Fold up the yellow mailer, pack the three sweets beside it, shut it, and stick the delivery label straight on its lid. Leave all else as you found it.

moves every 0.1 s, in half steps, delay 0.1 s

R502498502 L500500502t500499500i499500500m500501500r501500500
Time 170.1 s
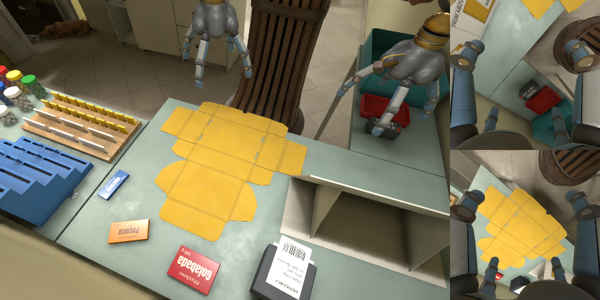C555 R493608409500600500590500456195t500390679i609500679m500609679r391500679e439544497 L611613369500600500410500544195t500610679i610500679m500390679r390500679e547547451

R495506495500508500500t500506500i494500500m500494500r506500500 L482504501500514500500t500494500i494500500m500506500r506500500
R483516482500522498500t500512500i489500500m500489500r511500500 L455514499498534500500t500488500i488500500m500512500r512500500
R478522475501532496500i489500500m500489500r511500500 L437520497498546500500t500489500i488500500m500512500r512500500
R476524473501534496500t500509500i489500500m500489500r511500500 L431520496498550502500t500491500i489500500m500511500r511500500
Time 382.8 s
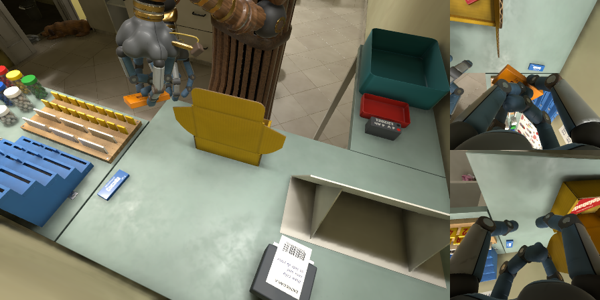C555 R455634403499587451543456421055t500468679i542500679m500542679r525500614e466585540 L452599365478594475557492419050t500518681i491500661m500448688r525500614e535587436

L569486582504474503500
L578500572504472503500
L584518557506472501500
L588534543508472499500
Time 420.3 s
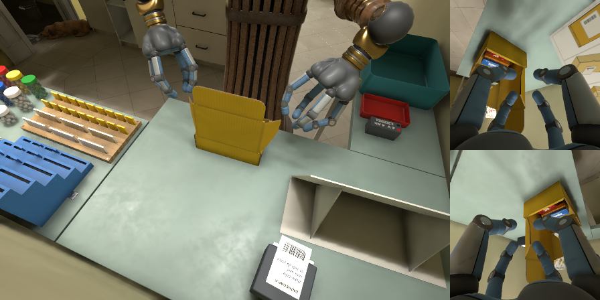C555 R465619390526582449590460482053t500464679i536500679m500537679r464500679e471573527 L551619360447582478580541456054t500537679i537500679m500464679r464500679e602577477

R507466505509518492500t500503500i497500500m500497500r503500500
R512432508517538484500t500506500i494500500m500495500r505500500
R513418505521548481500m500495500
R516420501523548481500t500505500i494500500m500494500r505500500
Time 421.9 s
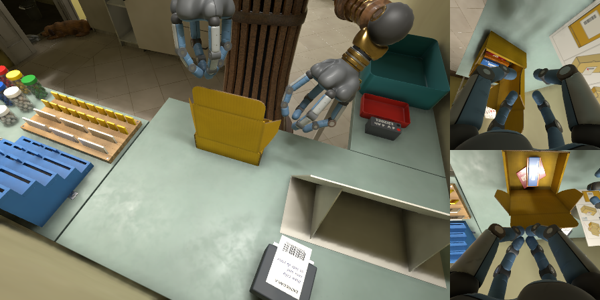C555 R490585367500596472543475413010t500486679i514500679m500515679r484500679e490574474 L551619359447582478580541457054t500537679i537500679m500464679r464500679e602577477

R534518477i494500500m500494500r505500500
R511524496498500502500t500505500i493500499m500493499r506500499
R500524508t500503499i495500498m500496498r504500498
R500516512496500501500t500506497i490500495m500491495r508500496
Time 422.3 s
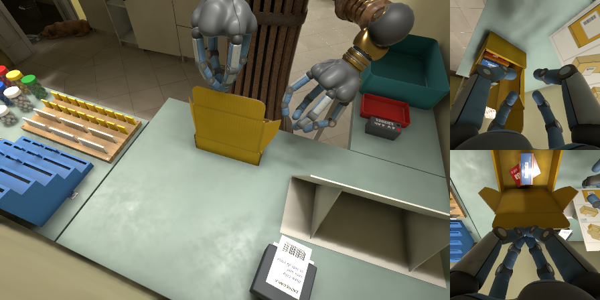C555 R498589360495597475543479412004t500488680i512500681m500512681r487500680e493572469 L552619359447582478580541457054t500537679i537500679m500464679r464500679e602577478

R503510516496500501500t500506497m500491495r509500496
R504508518494500501500t500506497
R507510523492500502500
R508514529492500502500
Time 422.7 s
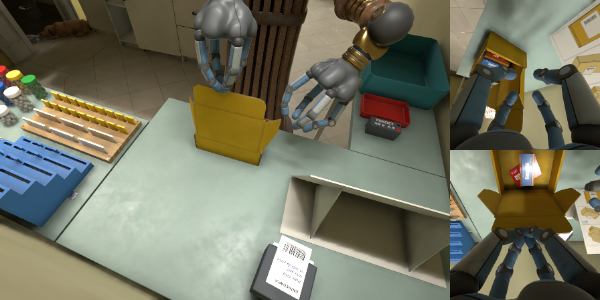C555 R498591363494596472543477413003t500489680i511500681m500511680r489500680e492574474 L551619360447582478580541456054t500537679i537500679m500464679r464500679e602577478

R510518531490498502500t500505497i491500495r507499496
R511524532489498504500
R511532532485500505500
R510540531483500506500i492500495m499492496
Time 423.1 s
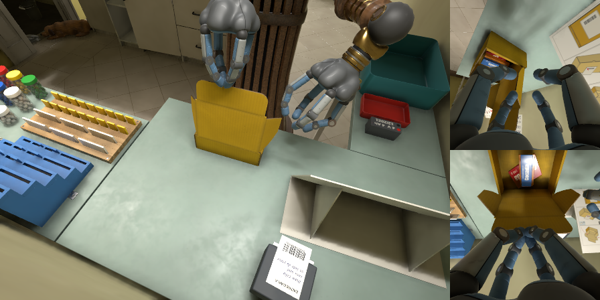C555 R500592369492593464544470415002t500489680i511500681m500511680r489500680e488576484 L551619360447582478580541456054t500537679i537500679m500464679r464500679e602577477

R508550529481500508500t500506496i489500494m499490495r509500496
R505554524479502508500t500507496i488500494
R504548520479500506500r510500495
R504542520479500506500
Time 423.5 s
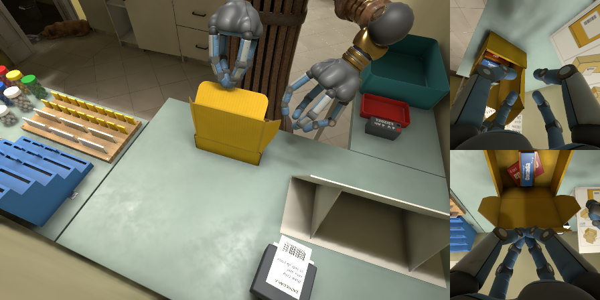C555 R503599374487586450545461420000t500490679i510501680m501510680r490500680e481577501 L552619359447582478580541457054t500537679i537500679m500464679r464500679e602577477

R504540518477500509500t500507497e459492557
R503540514477500509500
R500538508484500503500
R498538502492500502500
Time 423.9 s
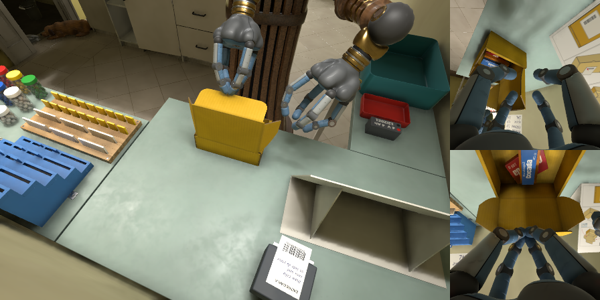C555 R503607377482576437548451427001t500490680i511500681m500511680r489500680e473576513 L551619359447582478580541456054t500537679i537500679m500464679r464500679e602577477

R495538495494500501500i486500492m500487493r512499493
R494534491494500501500t500509495i485500491m500486492r513499493
R494528491496500501500t500510494i483500490m500485491r514499492
R494524493496500501500m500484491r515499492
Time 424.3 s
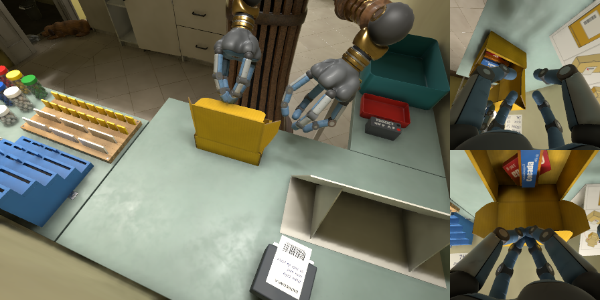C555 R503614376481572433549448430001t500490680i511500681m500511680r489501680e472575516 L551619359447582478580541457054t500537679i537500679m500464679r464500679e602577477

R494518493t500511494i482500490m500483490r516499491
R497510495t500511494i481500489m500482490r517499490
R501486506504500499500t500509495i484500491m500485492r514499492
R506462519506500499500t500504497i492499495m500493496r506499496
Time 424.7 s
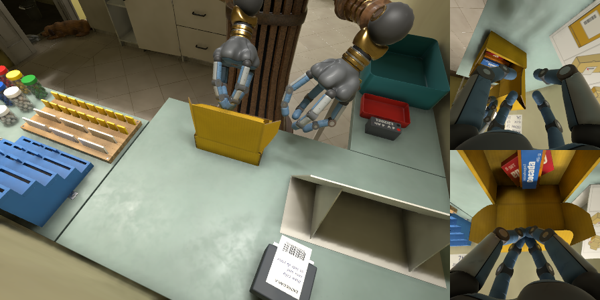C555 R502618374480570432549447431001t500490680i510500681m500510680r489500680e472575516 L551619359447582478580541456054t500537679i537500679m500464679r464500679e602577477

R506442517509500496500
R502434508515500493500i492499495
R499430494527500490500m499493496r507499497
R493430487536500488500t500505497
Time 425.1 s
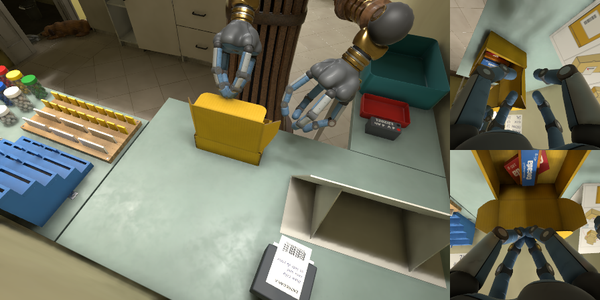C555 R503608377483576437548451427002t500489679i511500681m500511680r488500680e473576514 L551619359447582478580541456054t500537679i537500679m500464679r464500679e602577477

R480432494534498489500
R469440506525498491500t500504497r507499496
R476464511513500495500
R489486508i492500496m500494496r506499496
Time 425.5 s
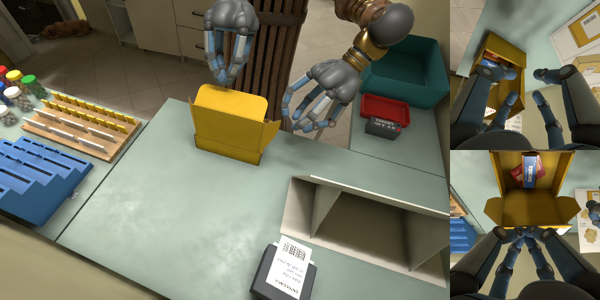C555 R499595376490589455545464418002t500489679i511500680m500511680r488499680e482577498 L551619359447582478580541457054t500537679i537500679m500464679r464500679e602577477

hold
R500498502
R496498503502498500500t500504498i493500496 L504500499
R471496508504486497500t500497500i501500498m500502499r498499499 L519500492504500499500
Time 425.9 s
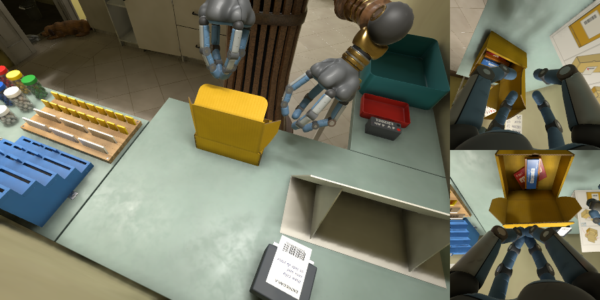C555 R498593377490590457545466417003t500488679i511500680m500511679r488499679e483577497 L551619360447582478580541456054t500537679i537500679m500464679r464500679e602577477

R444494516503474493500t500486499i518500500m499517500r484499500 L532498485508500500500
R429492523502470491500t500476500i526500500m499525502r478499499 L530496476512500500500
R427492521504468491500t500480500i525500500m500525500r476500500 L522494467514502497500
R430498516504466491500t500486500i515500499r484501500 L506494460514502497500
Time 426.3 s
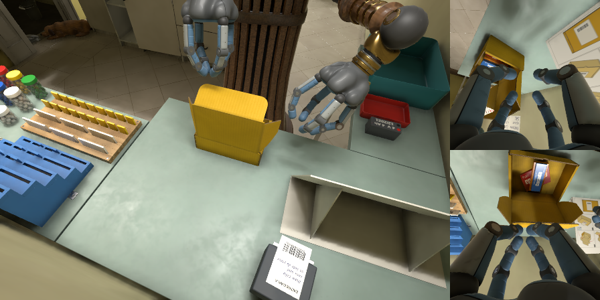C555 R489592380500591459556466425026t500476678i523500680m499522679r478498679e480577500 L557619356447583482580543459054t500537679i537500679m500464679r464500679e602576472

R432504508502466491500m501507499 L491494457514502499500
R438518496500468492500 L485492456514502499500
R444532485498470492500r500501500 L485492456512502498500
R450542478498472492500 L483492459512502498500
